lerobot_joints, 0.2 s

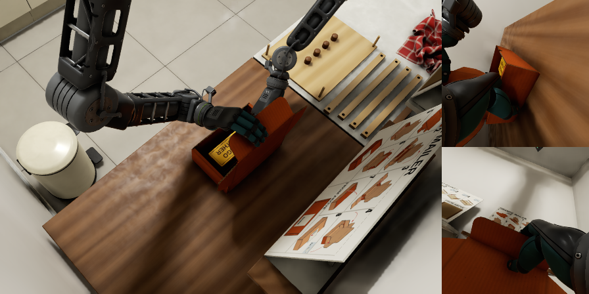R joints 21 37 -112 87 -102 -93 142, 280 -89 223, 83 44 -33, 34 6 94, 28, tips 15 25 125, 21 68 126, 4 68 126, -13 69 121. L joints -1 31 -80 84 -67 -23 43, 206 34 21, 56 3 -83, -10 99 -3, 4, tips 13 -44 123, 20 -63 124, 4 -63 124, -13 -62 122. Torso joints 642. Base. Camera 580 -443 1079, -34 27 -90, 53 84 5
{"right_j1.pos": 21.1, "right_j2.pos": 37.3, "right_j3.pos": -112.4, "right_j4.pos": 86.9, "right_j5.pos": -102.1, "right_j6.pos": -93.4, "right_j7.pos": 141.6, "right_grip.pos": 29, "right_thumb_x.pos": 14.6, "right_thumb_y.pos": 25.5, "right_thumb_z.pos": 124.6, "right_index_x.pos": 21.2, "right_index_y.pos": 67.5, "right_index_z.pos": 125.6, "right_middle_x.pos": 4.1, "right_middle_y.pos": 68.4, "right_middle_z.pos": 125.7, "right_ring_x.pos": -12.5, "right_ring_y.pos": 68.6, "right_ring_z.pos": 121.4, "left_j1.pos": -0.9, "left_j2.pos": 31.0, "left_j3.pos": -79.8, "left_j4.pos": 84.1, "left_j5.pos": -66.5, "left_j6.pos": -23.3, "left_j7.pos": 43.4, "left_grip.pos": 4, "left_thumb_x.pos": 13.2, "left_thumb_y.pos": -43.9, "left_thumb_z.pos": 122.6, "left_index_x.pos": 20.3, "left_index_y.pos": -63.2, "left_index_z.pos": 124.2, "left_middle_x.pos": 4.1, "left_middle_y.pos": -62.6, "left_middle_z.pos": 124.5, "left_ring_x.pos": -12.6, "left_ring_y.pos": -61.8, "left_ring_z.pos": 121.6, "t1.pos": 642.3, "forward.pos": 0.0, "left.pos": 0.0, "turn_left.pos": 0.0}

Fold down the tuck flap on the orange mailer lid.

{"right_j1.pos": 19.4, "right_j2.pos": 42.0, "right_j3.pos": -114.2, "right_j4.pos": 94.0, "right_j5.pos": -105.5, "right_j6.pos": -95.3, "right_j7.pos": 137.8, "right_grip.pos": 44, "right_thumb_x.pos": 14.6, "right_thumb_y.pos": 18.5, "right_thumb_z.pos": 124.6, "right_index_x.pos": 21.2, "right_index_y.pos": 75.5, "right_index_z.pos": 125.6, "right_middle_x.pos": 4.1, "right_middle_y.pos": 74.4, "right_middle_z.pos": 124.7, "right_ring_x.pos": -12.5, "right_ring_y.pos": 74.5, "right_ring_z.pos": 121.4, "left_j1.pos": -1.1, "left_j2.pos": 33.5, "left_j3.pos": -80.7, "left_j4.pos": 89.5, "left_j5.pos": -61.3, "left_j6.pos": -25.9, "left_j7.pos": 37.6, "left_grip.pos": 0, "left_thumb_x.pos": 13.2, "left_thumb_y.pos": -42.9, "left_thumb_z.pos": 122.6, "left_index_x.pos": 20.3, "left_index_y.pos": -64.2, "left_index_z.pos": 124.2, "left_middle_x.pos": 4.1, "left_middle_y.pos": -63.6, "left_middle_z.pos": 124.5, "left_ring_x.pos": -12.6, "left_ring_y.pos": -62.8, "left_ring_z.pos": 121.6, "t1.pos": 642.4, "forward.pos": 0.0, "left.pos": 0.0, "turn_left.pos": 0.0}
